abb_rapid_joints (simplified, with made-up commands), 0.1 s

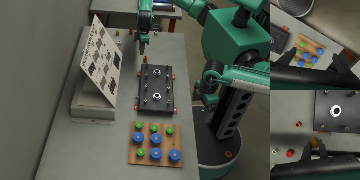R joints 112 46 -103 118 -76 86 -105, 496 -187 152, 0 0 -100, 10 99 0, 21. L joints -8 120 24 120 123 -87 38, 425 381 264, 0 0 -100, 0 100 0, 110. Torso joints 581. Base. Camera 945 1015 1151, -23 -65 -72, -96 28 5
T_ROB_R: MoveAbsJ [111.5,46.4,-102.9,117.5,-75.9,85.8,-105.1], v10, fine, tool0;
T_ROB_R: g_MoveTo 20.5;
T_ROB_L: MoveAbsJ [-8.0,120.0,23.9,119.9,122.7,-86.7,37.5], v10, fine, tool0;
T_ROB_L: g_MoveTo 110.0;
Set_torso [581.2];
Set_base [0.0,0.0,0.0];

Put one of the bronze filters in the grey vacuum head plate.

T_ROB_R: MoveAbsJ [111.4,45.1,-102.6,118.7,-75.8,85.3,-102.7], v60, fine, tool0;
T_ROB_R: g_MoveTo 11.7;
T_ROB_L: MoveAbsJ [-8.0,120.0,23.9,119.9,122.6,-86.7,37.5], v10, fine, tool0;
